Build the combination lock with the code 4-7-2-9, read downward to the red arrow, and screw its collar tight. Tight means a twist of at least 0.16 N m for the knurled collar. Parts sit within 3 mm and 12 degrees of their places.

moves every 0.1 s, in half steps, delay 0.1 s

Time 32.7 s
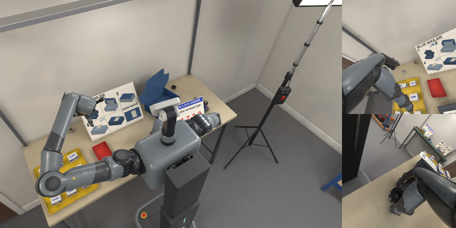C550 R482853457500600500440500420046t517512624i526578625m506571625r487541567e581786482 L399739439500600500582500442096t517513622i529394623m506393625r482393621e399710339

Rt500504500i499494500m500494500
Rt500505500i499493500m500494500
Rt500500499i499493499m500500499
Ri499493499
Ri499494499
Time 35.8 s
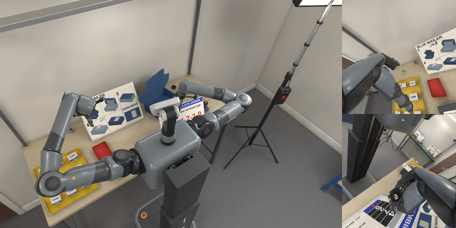C550 R523791494499600500436499423036t517515624i525568625m506566625r486543556e613740470 L399739439500600500582500442096t517513622i529394623m506393625r482393621e399710339

R594464540499504497500e523536453
R588470537499504497500e516512464
R572476530e511506476
R556482523e507508484
R533490515e503506493
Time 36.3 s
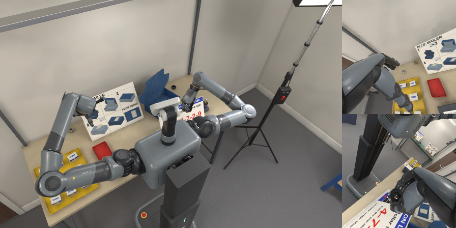C550 R545783503499600500434499425036t517515624i525568625m506566625r486543556e617746461 L399739439500600500582500442096t517513622i529394623m506393625r482393621e399711339

hold
R502500501
hold
hold
B501500496
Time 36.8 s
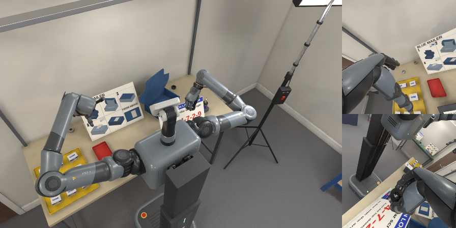C550 R547782505500600500434500425036t517515624i525568625m506566625r486543556e617746461 L399739439500600500582500442096t517513622i529394623m506393625r482393621e399711339

B502500487
B503500474
L501500503 B505500461
R502500501 L503500503 B507500449
R504500501500502500500 B509499440
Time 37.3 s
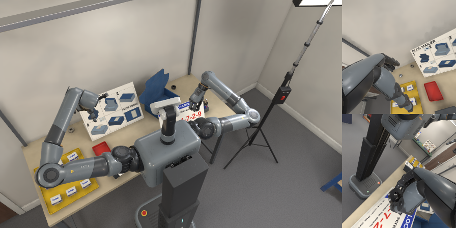C550 R558782502500600500426500432036t517515624i525568625m506566625r486543556e623746451 L404739453500600501575500434096t517513622i529394623m506393625r482393621e393711354

B510499433
L501500502 B510499428
B510499424
B511499422
R502500498 B511499422
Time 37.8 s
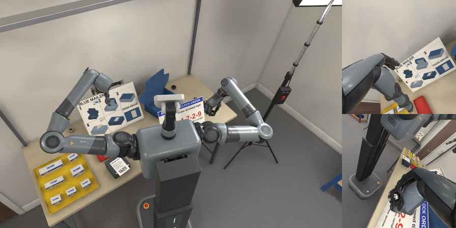C550 R585782491500600500410500456036t517515624i525568625m506566625r486543556e634747424 L423739485500600500555500416096t517513622i529394623m506393625r482393621e386711393

B511499424
B510499428
B510499434
B508499442
B507499452
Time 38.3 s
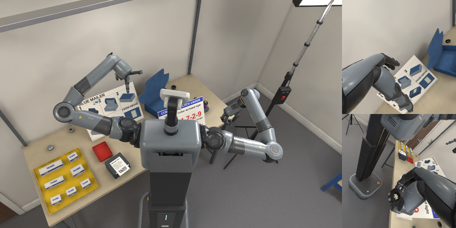C550 R607782474500600500402500480036t517515624i525568625m506566625r486543556e636747397 L448739510500600500531500405096t517513622i529394623m506393625r482393621e389711430

B505500463
R498498499 B504500474
R496498501 L496500499 B502500486
R497500503500498500500 L495500497 B502500499
B507500513
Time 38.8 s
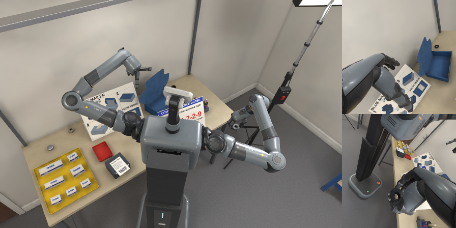C550 R612782468500600500401500488036t517515624i525568625m506566625r486543556e636746388 L458739517500600500523500403096t517513622i529394623m506393625r482393621e392711442

B515500528
R497500505 L497502505 B522501543
L497504511498500501500 B529501556
R496500509 B535502565
B539502571
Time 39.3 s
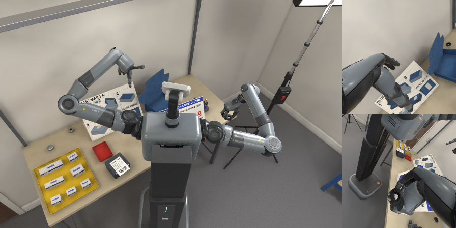C550 R601782496500600500404500472036t517515624i525568625m506566625r486543556e637746421 L441738520500600500538500407096t517513622i529394623m506393625r482393621e387711435

L496500501 B541503577
B541503578
B541503577
B539503571
B535503565
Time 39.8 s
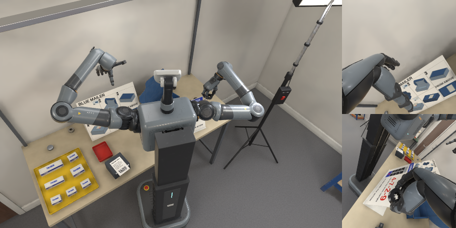C550 R572782539500600500415500447036t517515624i525568625m506566625r486543556e627746477 L411739518500600500562500421096t517513622i529394623m506393625r482393621e383711422

B530502555
B524502541
R503498495 L503498495 B517501527
Rt502519497m500489496 B508501514
R507500496 L507498498
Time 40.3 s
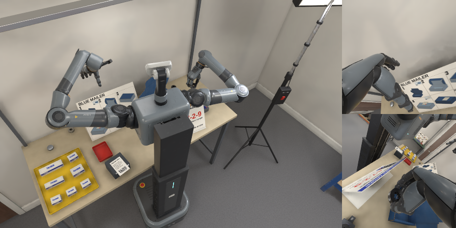C550 R552782558500600499424500435036t517515624i525568625m506566625r486543556e615746504 L395739514500600500572500431096t517513622i529394623m506393625r482393621e382711415

hold
hold
hold
hold
hold
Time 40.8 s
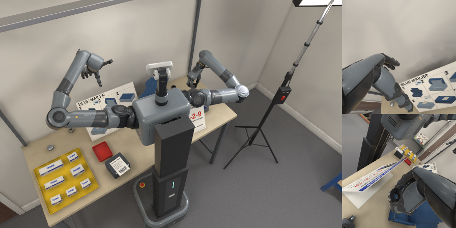C550 R553782557500600500423500436036t517515624i525568625m506566625r486543556e616746503 L396739514500600500572500431096t517513622i529394623m506393625r482393621e382711416

hold
hold
R530510511500506500500 B500500500
R559524527500514500500
R583536538500520500500e502516480
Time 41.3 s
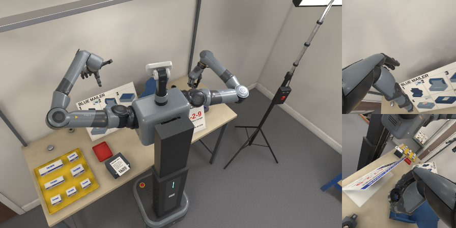C550 R559785560500600500420500439036t517515624i525568625m506566625r486543556e616748502 L396739514500600500572500431096t517513622i529394623m506393625r482393621e382711415

R596546542500524500500e502514480
R595562533502526501500e503514476
R582578519502526499500
R554584501501522498500
R527582485501516498500
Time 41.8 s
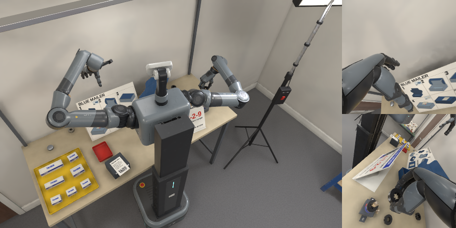C550 R580802567499600500409499459036t517515624i525568625m506566625r486543556e616753495 L396739514500600500572500431096t517513622i529394623m506393625r482393621e382711416

R512570480
R505550483502504499500e499510481
R500526492e501500490
R501510496500500500500
R500500500
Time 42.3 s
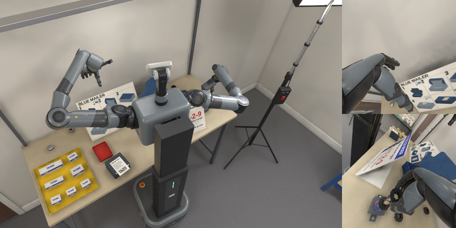C550 R582814563500600500407500462036t517515624i525568625m506566625r486543556e616756490 L396739514500600500572500431096t517513622i529394623m506393625r482393621e382711416

hold
hold
hold
R502512501500498500500
R501526502
R501528502500498500500
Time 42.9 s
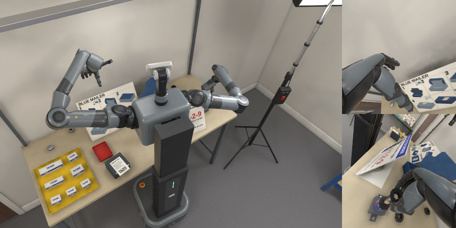C550 R582817564500600500408500462036t517515624i525568625m506566625r486543556e616757491 L396739514500600500572500431096t517513622i529394623m506393625r482393621e382711416

R502524501
R502518501500498500500
R500512500
R500510500
R500510500
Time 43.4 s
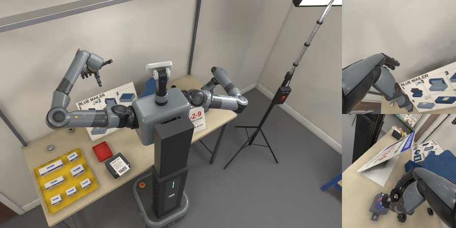C550 R582821564500600500408500460036t517515624i525568625m506566625r486543556e616758492 L396739514500600500572500431096t517513622i529394623m506393625r482393621e382711416

hold
hold
hold
R500516500
R500532500
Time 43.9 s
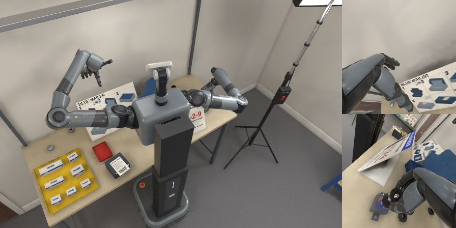C550 R582823564500600500408500460036t517515624i525568625m506566625r486543556e616759492 L396739514500600500572500431096t517513622i529394623m506393625r482393621e382711416

R500540500
R500538500t500519497i500492498m500489495
R500528500
R500516500
Rt500516498i500493499m500490496
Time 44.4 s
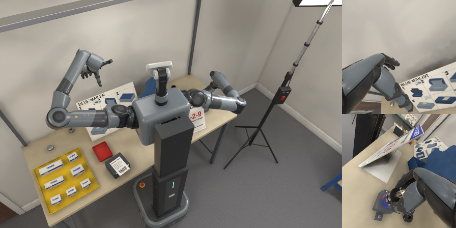C550 R582832564500600500408500460036t517515624i525568625m506566624r486543556e615762493 L396739514500600500572500431096t517513622i529394623m506393625r482393621e382711416

Rt500515498i500495499m500491497
Rt501517497i500494498m500491496
Rt501519497i500493498m500490496
Rt501515498i500494499m500492497
Rt500505500i500498500m500497499
Rt500499500i500501500m500501500
Rt500498500i500501500m500501500
Rt500498500i500502500m500502500
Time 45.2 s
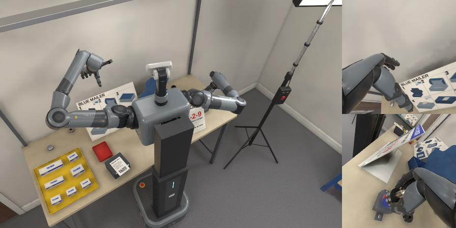C550 R582832564500600500408500460039t517513624i526569625m506567624r486543556e615762493 L396739514500600500572500431096t517513622i529394623m506393625r482393621e382711416

Rt500498500i500502500m500502500
Rt500495500i501508500m500508500r500499502
R500500500t500492500i501514500m500515500r500499505
Rt500488500i502518500m500519500r500497506
Rt500492500m500515500r500498506
